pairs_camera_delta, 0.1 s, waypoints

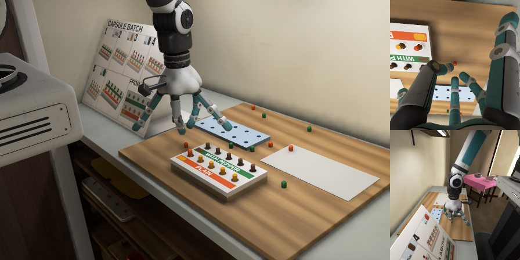R -27 -11 944, 8 91 41, 20 -42 88, 19, tips 0 -18 147, 108 -35 134, 10 14 147, -10 14 147, -113 -37 129. Base. Camera 451, -8 -91 -41

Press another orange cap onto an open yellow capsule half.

position x=+0 y=+0 z=+0 rotation rx=+0.3 ry=+0.9 rz=+0.4 grip=-1 thumb thumb_x=+0 thumb_y=+0 thumb_z=+0 index index_x=+6 index_y=-2 index_z=-6 middle middle_x=+0 middle_y=+0 middle_z=-1 ring ring_x=+0 ring_y=+0 ring_z=-1 little little_x=+0 little_y=+0 little_z=+0 | base forward=+0 left=+0 turn_left=+0.0
